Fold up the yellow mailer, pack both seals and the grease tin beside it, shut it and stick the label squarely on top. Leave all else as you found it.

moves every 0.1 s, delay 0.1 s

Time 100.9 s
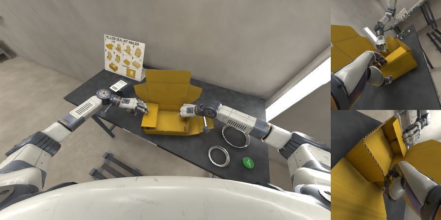C553 R531654354502589546400499507000t517537605i519551607m507546562r490543556l478542551e616598283 L460644350545590498411545507048t516474624i521411626m504410624r487417622l473418609e387601283 E500554

L486509502499499507500m500501500r500513498
L487510502498500506500i499504499
L492511502498500505500r501512498
L499513502i500502500r501509499
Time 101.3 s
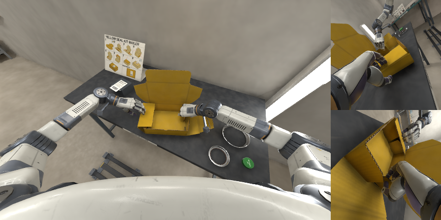C553 R531654354502589546400499507000t517537605i519551607m507546562r490543556l478542551e617598283 L456645350540592498409540507046t516474624i521414625m504411624r487422621l473418609e386599283 E500554

L503513501i500501500
L502513501i500500501r501507500
Lr500505500
Li500499501r500504501
Lr500503501
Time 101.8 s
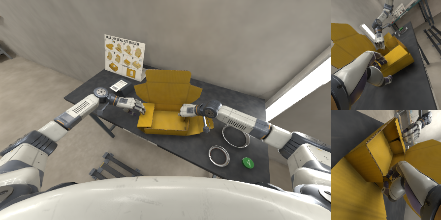C553 R531654355502589546400499507000t517537605i519551607m507546562r490543556l478542551e617598283 L457645350541591499409541507046t516474624i521413625m504411624r488423620l473418609e386599283 E500554

R500509500t502510495i502491494 L501513500501499504500i500499500r500502501
R500506500t500499500i500499500 L501513500505499504500
R500504501t500498500i500502500 L501512500506500503500r499501501
Rt500495501i499504500 L502511500503500503500r499501501
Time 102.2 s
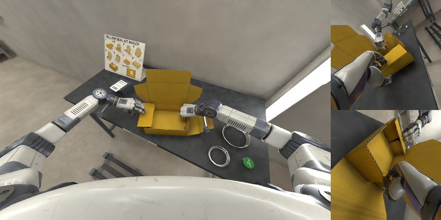C553 R531654354502589545400499507000t516535605i519551607m507546562r490543556l478542551e617598283 L456645350541591506409540509048t516474624i521410625m504410624r488422622l473418609e385599280 E500554

R501503501t500490500i498515500m500500502r500499502l500499501 Lm500502500r499500501
Rt499479503i497525500m500497505r500496504l500499503
R501500502t498483503m500496509r500499505l500499503 L502511501r500499500
R500496503t499488501m499500508r500499503l501498506 Li500503501m500503500r500498500
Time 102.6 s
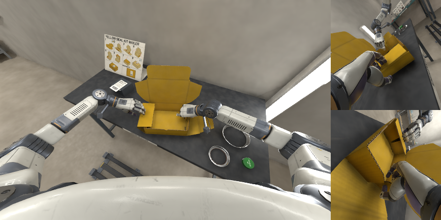C553 R531654354503589545400500506026t515517608i516574608m507543567r490541559l478541553e617598283 L456645350541591507409540509049t516474624i521410625m504410624r488422622l473418609e384599280 E500554

R500484501t500499499m499501507r500501505l500500503
R500469499l500500503 Li500504501r500497500
R503459497499500501500t501502499m500500502l500500502 Lm500504500
R508455495497500501500r500500502l501499503 Li500505501
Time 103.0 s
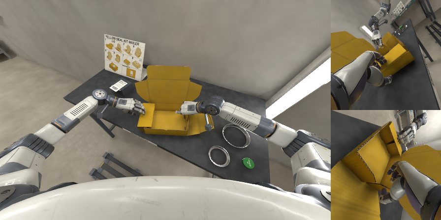C553 R532642353502589545400499506030t515516607i516577607m506544574r490541564l478540558e620593283 L457645350541591506409541509049t516474624i521409625m504410624r488419622l473418609e385600280 E500554

R518461495493499503500l501499502 Li500506501m500505501
R529470495489499505500r500499501
R537478495487499507500r500499501 Li500506501
R540485495486498508500 Li500506501m500505500
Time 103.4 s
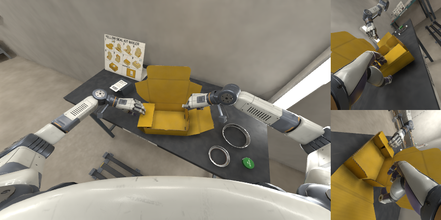C553 R542628349496594533400494506030t516516607i516577607m506544574r490541566l479539560e627584279 L457645350541591506409541509048t516474624i521410625m504410625r488419622l473418609e385600280 E500554

R541490496485498508500 Li500506500m500505500
R541492497485498508500 Li500506500m500505500
R541492497485498507500
R540491496485498507500 Li500506500
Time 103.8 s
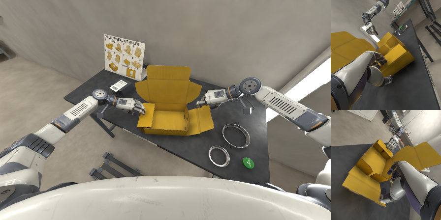C553 R557624346485598515401484505030t516516607i516577607m506544574r490540566l479539560e631579274 L457645350541591506409541509048t516474624i521411625m504411625r488419622l473418609e384600280 E500554

R531493497488499506500e504492497
R516498500
Li500506501
R499502502499499500500
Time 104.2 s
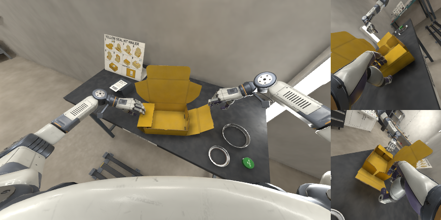C553 R567621344479598502403479506030t516516607i516577607m506544574r490540566l479539560e633576272 L457645350541591506409541509047t516474624i521411625m504412624r488419622l473418609e384599280 E500554

Li500507501
Lm499505500
Rt500500501i500501502m500500501
Rt501496508i500507511m500501512r500499505l500500501
Rt503487515i501517517m499514535r499501525l501498514 Li500507500
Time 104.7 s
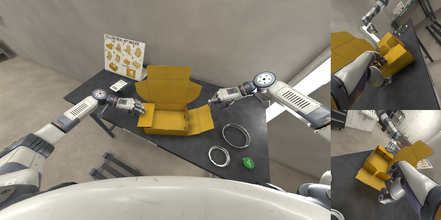C553 R567621344479598501402479505030t516516607i516578609m506544575r490540566l479539560e633577272 L457645350541591506409541509047t516474624i521411625m504412625r488419622l473418609e384599280 E500554

Rt499477515i503522514m498537547r497525550l499510538
Rt498477508i505516506m498557537r496556550l493541547
Rt498486502i502507501m499542517r499557530l491562529
Rt499494499i502504499m500525501r500539506l494551506 Lm500504500
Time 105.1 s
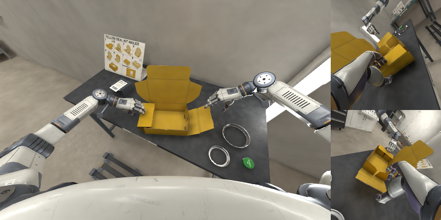C553 R567621344479598501402479505080t516494624i519601625m504577623r488562616l478548599e633577272 L457645350541591506409541509047t516474624i521411625m504412624r488419622l473418609e384599280 E500554

Rt500498499m500512499r501518498 Li500507501
Rr500511498l501510495
Ri501501500
Li500508500
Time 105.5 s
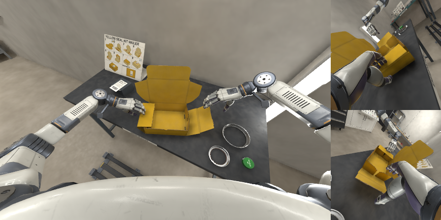C553 R567621344479598501402479505096t516489623i521605624m504606625r488605622l472599605e633577272 L457645350541591506409541509047t516474624i521411625m504412624r488419622l473418609e384599280 E500554

Rl500503498
hold
hold
hold
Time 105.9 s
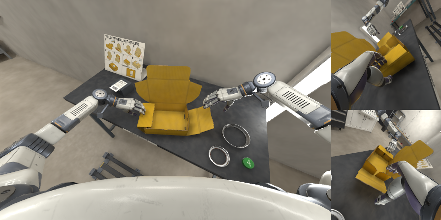C553 R567621344479598501402479505096t516488623i521606624m504606625r488607622l473601604e633577272 L457645350541591506409541509047t516474624i521412625m504412624r488419622l473418609e384599280 E500554

Lm501503501
hold
hold
Li500508501
hold
hold
Lm500503500
hold
Lm500502500
hold
hold
Li499509500
hold
hold
Lm500502500
hold
hold
hold
Li500510500
hold
hold
hold
hold
Li499510501
Lm500501501
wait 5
Li500511500
R503502502t499510502i500495501m500494500r500494500l500495503
R516506500t499518502i500488501m500488500r500488500l500490505
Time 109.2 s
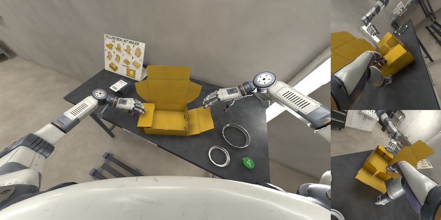C553 R567621344479598501402479505096t516488623i521606624m504606625r488607622l473603603e633577272 L457645350541591506409541509047t516474624i521411625m504412625r488419622l473418609e384599280 E500554

R530511498500500502500t500517501i500486501m500488500r500488500l500490505
R537514498t500512500i500489500m500488500r500489500l500489503
R537517498500500502500t500511500i500489500m500488500r500488500l500489502
R529526498500500502500i500489500m500488500r500488500l500494501
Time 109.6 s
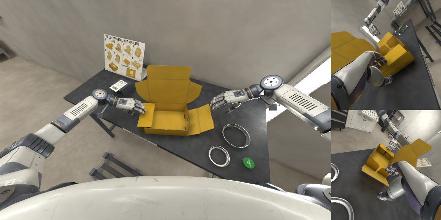C553 R577624343477597502403477505071t515507624i521591626m504593625r488593622l473590609e635576268 L457644350541591506409541509047t516474624i521412625m504412625r488419622l473418609e384599280 E500554

R520536498500500502500t500503500i500494500m500493500r500493500l500498500
R506544500t501511499m500499500r500496500l500499500
R493544502t500502500i500496500m500496500r500496500l500497500 Lm501500500
R477525503499500500500t501511498i500492499m500495499r500496500l500497500e494510507
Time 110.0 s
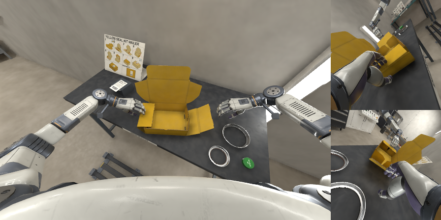C553 R586638342474597502404474505053t515515624i521582626m504582625r488582622l473584609e634580266 L457644350541591506409541509047t516474624i521412625m504412625r488419622l473418609e384599280 E500554

R465501504t500497500i500497500m500496500
R459480505 Li499511500
R458470504
R457470505
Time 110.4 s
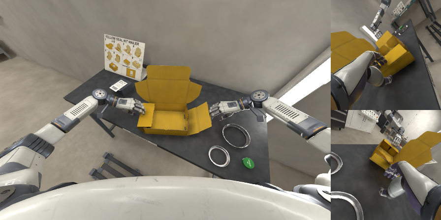C553 R573641342474597501404474506045t515518624i521577625m504578625r488579622l473581609e632582269 L457644350541591506409541509047t516474624i521411625m505412624r488419622l473418609e384599280 E500554

R455477505
R450486505 Lm500500501
R447494505e487508521
R450504505e484510522
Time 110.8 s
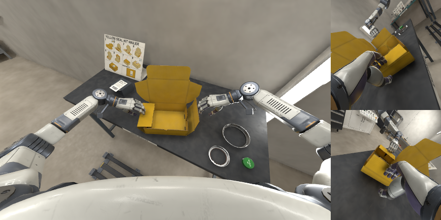C553 R551630343474597501404474506047t515516624i521578626m504578625r488579622l473581609e627584278 L457644350541591506409541509047t516474624i521412625m505412625r488419622l473418609e384599280 E500554

R456512505e483513519 Lm499500500
R467519504
R478522503
R488522503
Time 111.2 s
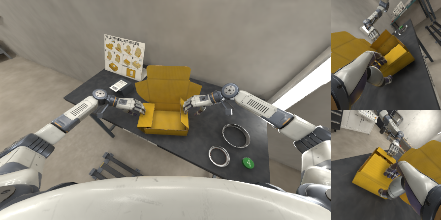C553 R534635344474597501404474506046t515516624i521576625m504578625r488579622l473581609e621590284 L457645350541591506409541509047t516474624i520411625m504411625r488419622l473418609e384600280 E500554

R494520502
R499513502
Ri500502500
Li500512500
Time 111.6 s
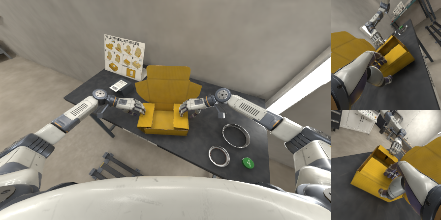C553 R532640345473596501404473506047t515516624i521578626m504578625r488579622l473581609e619592284 L457645350541591506409541509047t516474624i520411625m504411624r488419622l473418609e384600280 E500554

Ri500500499
R501504502500500501500t500505500i500495500m500495500r500495500l500496500 Lm501500500
R498509502500500507500
R497514502500500513500r500495500
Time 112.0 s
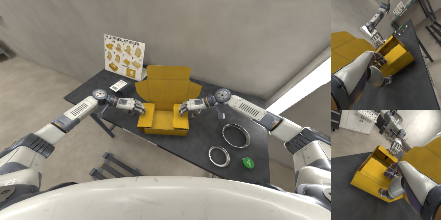C553 R531641345469595502405469505041t515519624i521575625m504575625r488575622l473578609e619594283 L457645350541591506409541509047t516474624i521411625m504411624r488419622l473418609e385600280 E500554

R497517502500500508500t500504500i500495500m500496500r500495500l500496500
R498518502500500499500i500495500m500497501r500495500l500496500 Li500512500m500501500
R498518502499500491500t500499500i500495500m500501501r500495500l500496500
R498518502498500486500t500506499i500497499m500500501l500495500 Li501512500m500504500
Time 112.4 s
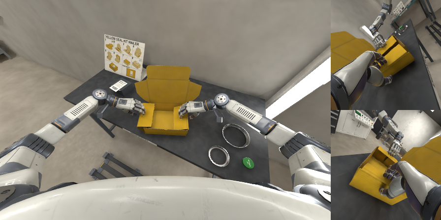C553 R529646345465594502407465505036t515520624i521570625m504571625r488570622l472574609e617598282 L457645350541591506409541509047t516474624i521412625m505411624r488419622l473418609e384600280 E500554

R499517502499500483500t500508499m500500499r500498500e497489516
R501515502499500483500t501509499m500498500l500496500 Lm500505500
R502512501499500484500i500498500m500498499 Lm499505500
R501511501498500485500i500496500r500498499 Lm499506500
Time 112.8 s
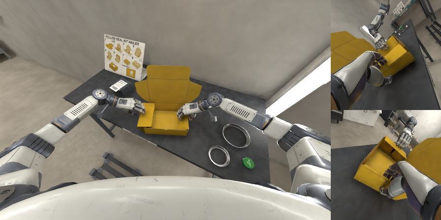C553 R530652345490599501401490506031t515525624i521569625m504571625r488568622l472569609e615593289 L457644350541591506409541509046t516474624i521412625m505412624r488419622l473418609e384599280 E500554

R502509502499500486500t500506499i500494500m500498500r500497499l500498500 Li500511501m499506500
R504508502499500488500t500507499i500494499m500498500 Lm499506500
R503506502499501492500t500507499i500494499m500497500l500498500 Lm500507500
Rt500507499i499493499m500496500r500498500l500497500
